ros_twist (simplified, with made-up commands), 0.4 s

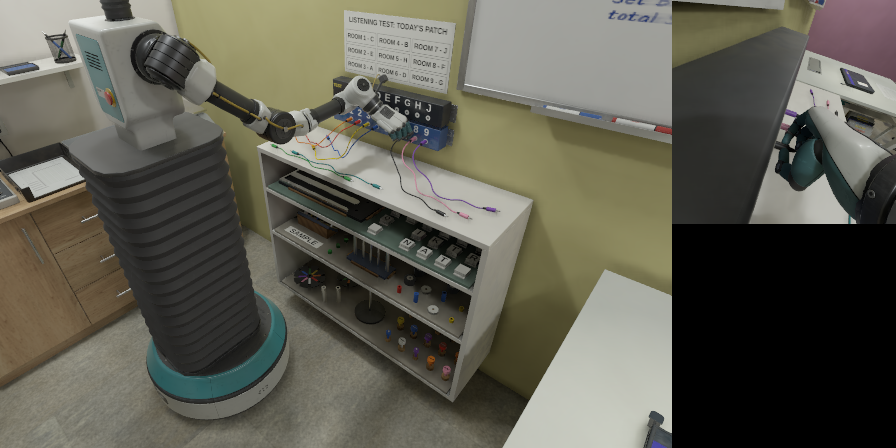R 636 -412 956, 39 -11 -92, -4 -99 10, 0, tips 16 36 106, 19 56 109, 7 45 62, -11 43 56, -22 42 51. Base. Camera -459 -1155 1549, 58 57 -58, 68 -73 -3

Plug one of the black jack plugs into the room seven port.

twist: {linear: {x: -0.017, y: 0.001, z: -0.004}, angular: {x: 0.00, y: 0.00, z: 0.00}}
gripper: {position: 0.000}
thumb: {thumb_x: -0.010, thumb_y: -0.043, thumb_z: 0.030}
index: {index_x: -0.010, index_y: 0.041, index_z: 0.036}
middle: {middle_x: 0.000, middle_y: 0.000, middle_z: 0.000}
ring: {ring_x: 0.000, ring_y: 0.000, ring_z: 0.000}
little: {little_x: 0.000, little_y: 0.000, little_z: 0.000}
cmd_vel: {linear: {x: 0.001, y: 0.000}, angular: {z: 0.002}}
